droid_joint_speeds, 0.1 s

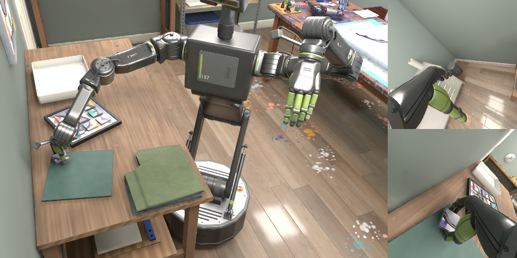R joints 84 43 -112 46 -103 92 -47, 512 -528 827, 1 0 -100, -60 -80 -1, 56, tips 15 11 124, 24 82 126, 6 82 125, -10 40 66, -21 40 59. L joints 129 50 -84 82 90 -98 32, 498 298 1294, 0 0 -100, -100 0 0, 96, tips 15 12 123, 21 -106 124, 4 -106 125, -13 -107 122, -28 -104 102. Torso joints 406. Base. Camera 1339 241 1871, -74 -19 -65, -30 95 6

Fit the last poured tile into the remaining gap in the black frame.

[0.00, 0.00, 0.00, 0.00, 0.00, 0.00, 0.00, 0.51, 0.000, 0.000, 0.000, 0.000, 0.000, 0.000, 0.000, 0.000, 0.000, 0.000, 0.000, 0.000, 0.000, 0.000, 0.000, 0.00, 0.00, 0.00, 0.00, 0.00, 0.00, 0.00, 0.00, 0.000, 0.000, 0.000, 0.000, 0.000, 0.000, 0.000, 0.000, 0.000, 0.000, 0.000, 0.000, 0.000, 0.000, 0.000, 0.000, 0.000, 0.000, 0.00]
